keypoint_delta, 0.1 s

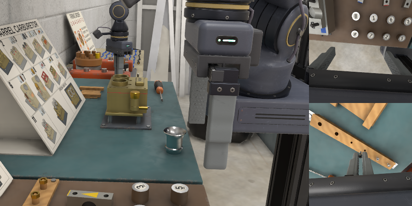R -122 277 1267, 0 100 0, -62 0 78, 7. L 62 139 351, 0 100 0, -3 0 100, 110. Base. Camera 1128, 1 30 96, 100 -5 0

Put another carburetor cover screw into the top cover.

R506489479498499509502499493 L500500500 B500500500
